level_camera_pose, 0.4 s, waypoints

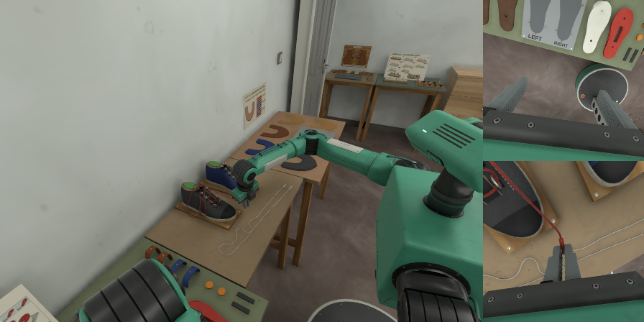R 6 738 793, 2 98 18, 74 -14 66, 6. L -103 450 117, 0 100 0, 40 0 91, 110. Base. Camera 817, -1 54 84, 100 2 0
R502684448502598518574486566006 L474612279500600500540500591110 B500500500

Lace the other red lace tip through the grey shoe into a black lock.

R515691439502600504598498521000
